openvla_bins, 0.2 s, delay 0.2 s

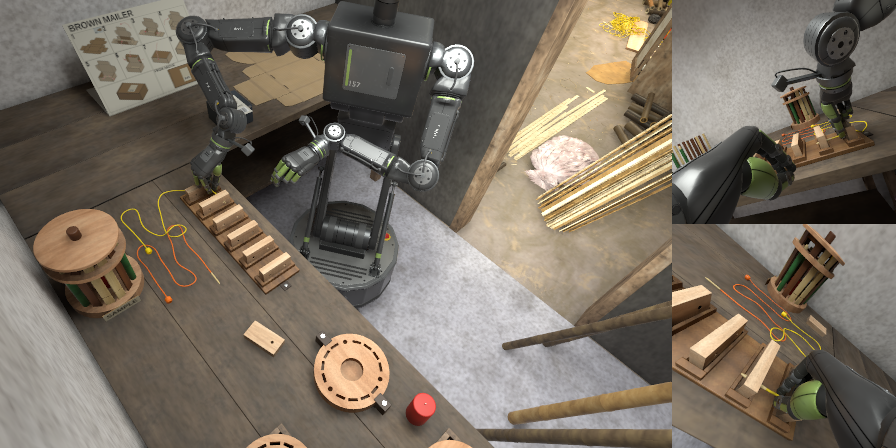R -374 -106 1280, -9 63 77, -73 48 -48, 0, tips 15 40 126, 16 55 126, 6 44 74, -10 41 66, -21 39 59. L -178 -130 1277, -63 68 38, 38 -15 91, 0, tips 16 -41 124, 24 -50 125, 6 -50 125, -10 -41 60, -22 -40 55. Base. Camera 1001, 9 -63 -77

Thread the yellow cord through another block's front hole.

128 128 128 128 128 128 0 128 128 127 128 128 128 128 128 128 128 128 128 128 128 128 128 128 128 128 128 128 0 128 128 128 128 128 128 128 128 128 128 128 128 128 128 128 128 128 128
